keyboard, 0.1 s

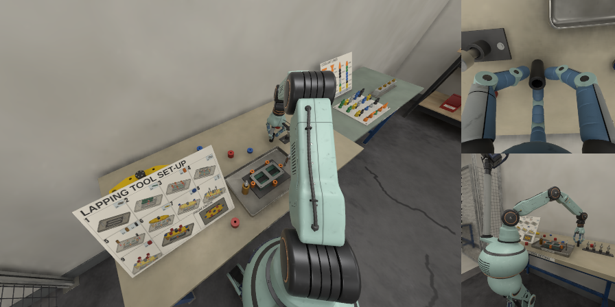R 235 643 677, 0 100 1, -100 0 -1, 25, tips 0 -23 145, 17 10 144, -17 10 145. Base. Camera 694, 0 77 64, 100 0 0

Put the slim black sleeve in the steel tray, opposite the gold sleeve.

> z10
